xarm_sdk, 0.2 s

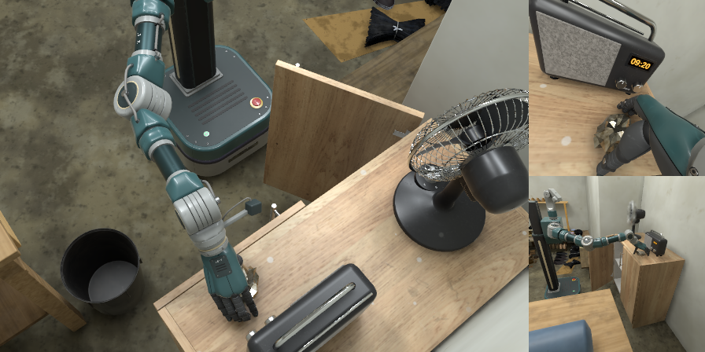R 764 -428 814, 16 21 -97, 92 -37 7, 96, tips 15 -13 123, 21 106 124, 4 106 125, -13 107 122, -28 104 102. Camera 1000 -624 1973, -32 30 -90, 61 79 5
arm.set_servo_cartesian([764.1, -427.7, 814.5, 175.9, -14.5, 69.0])
arm.set_gripper_position(850)
arm.move_thumb(15.0, -12.5, 122.9)
arm.move_index(21.1, 105.7, 124.2)
arm.move_middle(3.9, 106.3, 125.3)
arm.move_ring(-12.5, 106.7, 121.6)
arm.move_little(-28.2, 104.4, 102.2)

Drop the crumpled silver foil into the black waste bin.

arm.set_servo_cartesian([764.3, -427.1, 812.2, 175.9, -14.3, 69.0])
arm.move_thumb(14.9, -12.0, 123.1)
